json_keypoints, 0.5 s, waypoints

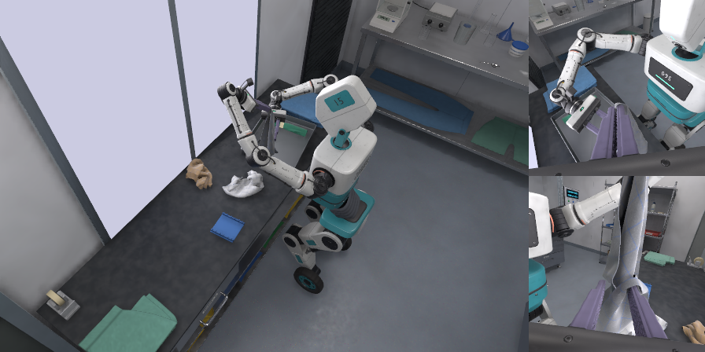R 416 72 268, -46 86 -24, 88 47 -1, 40. L 424 118 495, -33 -69 -64, -90 43 1, 3. Base. Camera -290 1231 1639, 33 -53 -78, -81 -58 6
{"right": {"points": [471.6, -31.1, 297.0, 390.0, 57.4, 268.7, 442.9, 85.7, 268.0]}, "left": {"points": [463.7, 201.2, 571.7, 413.4, 122.8, 495.2, 434.0, 113.1, 495.0]}, "base": [0.0, 0.0, 0.000]}

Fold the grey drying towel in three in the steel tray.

{"right": {"points": [467.6, -30.7, 299.8, 387.1, 56.4, 262.9, 444.2, 85.5, 262.7]}, "left": {"points": [463.7, 201.3, 571.7, 412.2, 123.5, 495.2, 435.2, 112.6, 495.0]}}
